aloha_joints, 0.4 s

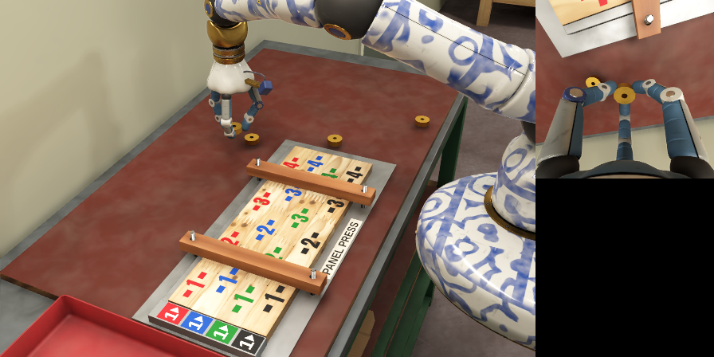R joints -20 60 -52 70 -134 -70 103, 638 -63 95, 1 0 -100, 71 71 1, 26, tips 0 -21 146, 18 10 146, -18 11 146. Torso joints 563. Base. Camera 89 854 722, 38 -72 -58, -90 -44 -3
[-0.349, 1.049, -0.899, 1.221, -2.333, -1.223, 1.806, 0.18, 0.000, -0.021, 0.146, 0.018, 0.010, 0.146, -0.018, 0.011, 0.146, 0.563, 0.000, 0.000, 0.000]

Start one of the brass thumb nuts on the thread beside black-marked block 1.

[-0.351, 1.036, -0.909, 1.209, -2.342, -1.249, 1.813, 0.08, 0.000, -0.014, 0.143, 0.008, 0.004, 0.141, -0.008, 0.005, 0.142, 0.563, 0.000, 0.000, 0.000]
